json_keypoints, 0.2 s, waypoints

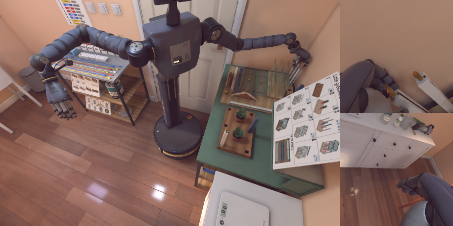R 160 -620 358, 0 0 -100, 100 0 0, 96, tips 15 -12 123, 21 106 124, 4 106 125, -13 107 122, -28 104 102. L 362 802 159, 13 12 -98, -72 -67 -17, 19, tips 15 -23 124, 15 -71 125, 6 -44 74, -10 -40 66, -22 -39 60. Base. Camera 835 -378 913, -58 22 -79, 44 89 -8
{"right": {"points": [160.7, -620.3, 477.7, 102.5, -620.4, 357.8, 218.5, -620.2, 357.6], "thumb": [15.0, -12.1, 123.0], "index": [21.1, 105.7, 124.2], "middle": [4.0, 106.4, 125.3], "ring": [-12.5, 106.7, 121.6], "little": [-28.2, 104.4, 102.2]}, "left": {"points": [347.1, 787.4, 277.6, 347.9, 788.6, 156.0, 376.4, 815.0, 162.8], "thumb": [15.0, -23.0, 124.4], "index": [15.1, -71.0, 125.1], "middle": [6.2, -43.8, 73.9], "ring": [-10.0, -40.2, 66.0], "little": [-21.5, -38.6, 60.0]}, "base": [0.0, 0.0, 0.000]}

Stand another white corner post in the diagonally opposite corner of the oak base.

{"right": {"points": [160.6, -620.2, 477.8, 102.4, -620.3, 357.9, 218.4, -620.1, 357.7], "thumb": [14.9, -12.0, 123.1], "index": [21.1, 105.6, 124.3], "ring": [-12.6, 106.7, 121.6]}, "left": {"points": [347.2, 787.6, 277.3, 350.5, 791.0, 156.3, 374.0, 812.9, 161.9], "thumb": [15.0, -27.4, 124.4], "index": [15.1, -67.5, 125.0], "middle": [6.0, -44.2, 73.4], "ring": [-10.0, -40.3, 66.0], "little": [-21.3, -38.6, 60.0]}, "base": [-0.1, 0.0, 0.000]}
